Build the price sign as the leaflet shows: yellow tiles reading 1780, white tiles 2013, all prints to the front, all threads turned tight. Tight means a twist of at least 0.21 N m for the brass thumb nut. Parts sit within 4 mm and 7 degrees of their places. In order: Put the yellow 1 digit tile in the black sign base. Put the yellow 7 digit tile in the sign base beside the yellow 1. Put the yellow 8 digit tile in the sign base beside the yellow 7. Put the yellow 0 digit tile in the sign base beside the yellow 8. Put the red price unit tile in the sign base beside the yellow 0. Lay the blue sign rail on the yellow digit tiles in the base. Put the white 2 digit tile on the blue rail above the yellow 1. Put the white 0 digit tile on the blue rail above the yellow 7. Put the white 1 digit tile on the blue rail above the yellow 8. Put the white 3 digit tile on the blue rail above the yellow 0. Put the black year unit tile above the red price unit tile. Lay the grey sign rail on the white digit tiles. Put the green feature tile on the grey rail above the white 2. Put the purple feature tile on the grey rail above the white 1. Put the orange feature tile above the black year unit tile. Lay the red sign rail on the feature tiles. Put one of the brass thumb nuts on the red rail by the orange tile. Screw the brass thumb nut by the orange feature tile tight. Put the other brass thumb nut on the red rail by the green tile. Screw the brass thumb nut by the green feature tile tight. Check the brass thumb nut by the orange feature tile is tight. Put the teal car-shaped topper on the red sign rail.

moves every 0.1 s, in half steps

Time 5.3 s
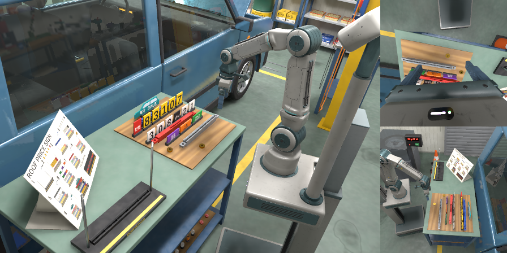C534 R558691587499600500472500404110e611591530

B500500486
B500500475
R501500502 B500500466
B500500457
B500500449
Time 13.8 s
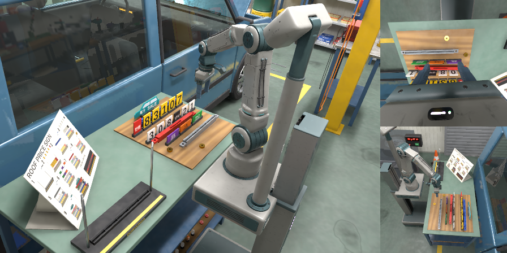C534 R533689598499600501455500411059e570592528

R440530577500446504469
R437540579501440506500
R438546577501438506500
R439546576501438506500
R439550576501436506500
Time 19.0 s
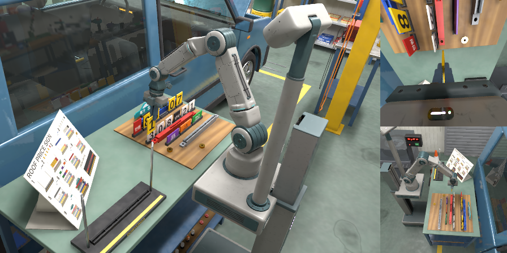C534 R477719579492599489584501446005e540606551

R473502391e488486454
R472502389
R472504389
R473504391
R473504391
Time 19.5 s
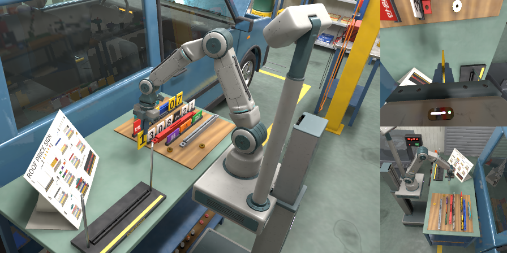C534 R469720550492599489584501446005e537603539

R472502389
R472502389498500501500
R472504389
R473504391
R473504391
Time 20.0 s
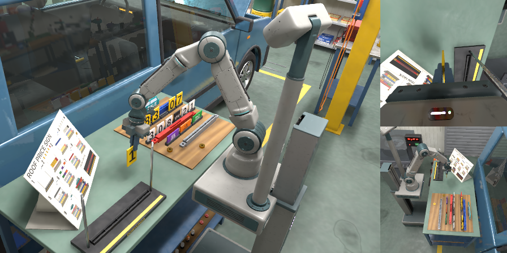C534 R462721524492599488584501446005e531604529

R474504388
R476504387
R477504389
R478504391
R477504389
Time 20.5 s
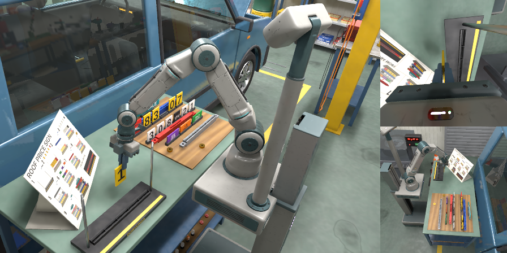C534 R455722492492599488584501446005e524607516

R478504388
R480506387
R481506389500502500500
R479510390
R479514390
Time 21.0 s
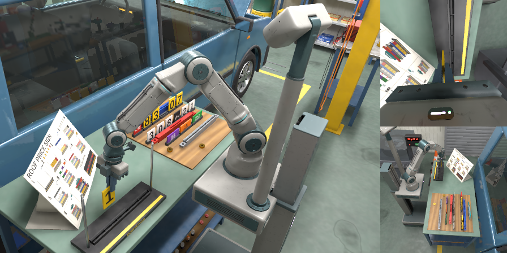C534 R449724463492599488584500446005e517614502

R480524392
R483534401e474546434
R487542429
R493542458
R496526484
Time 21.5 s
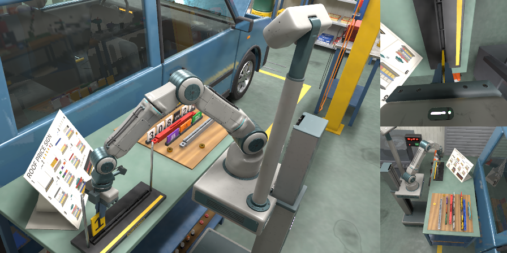C534 R445733442492599488584500446005e510624488

hold
R500498500
hold
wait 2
R500502500500500500508
R499506498
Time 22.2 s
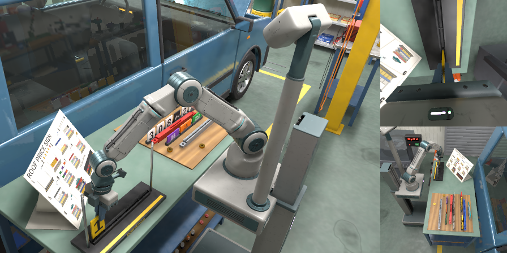C534 R445734441492599488584500446005e509625487

R499510498
R499512498
R500512500
R500512500
R500512500
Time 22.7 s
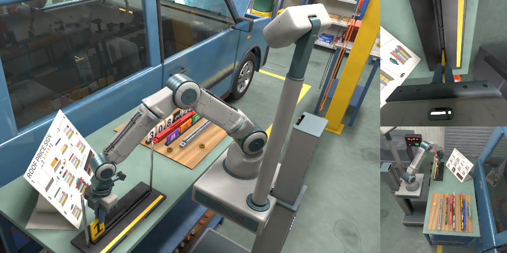C534 R444738441492599488584500446006e508627487

R500510500
R501510502498500501508
R501510502
R500508500
R500504500
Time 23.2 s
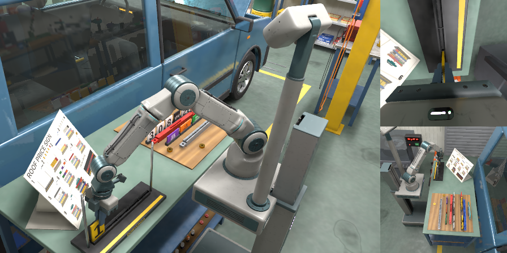C534 R444740441492599487584500446006e507628487

hold
hold
R500502500
hold
hold
R500502500500500500522
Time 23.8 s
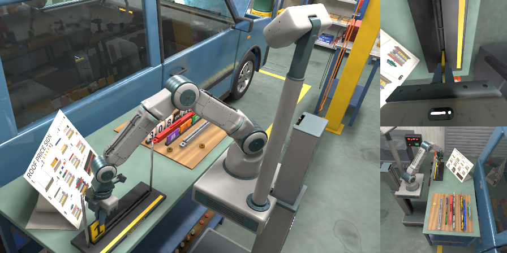C534 R444740441492599487584500446020e507628486

hold
hold
hold
R500494500
R500474500
